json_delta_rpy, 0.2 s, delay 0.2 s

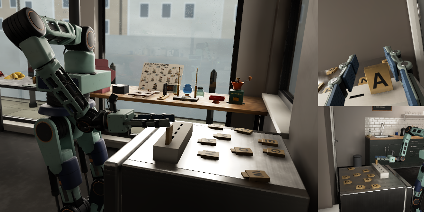R 496 -249 972, 99 0 12, 0 -100 1, 54. Base. Camera 700 -1046 1205, -27 94 -22, 96 28 4

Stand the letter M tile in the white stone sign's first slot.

{"arm": {"position": {"x": 19.6, "y": 27.2, "z": 2.5}, "rotation": {"roll": -0.1, "pitch": 11.1, "yaw": 0.3}}}
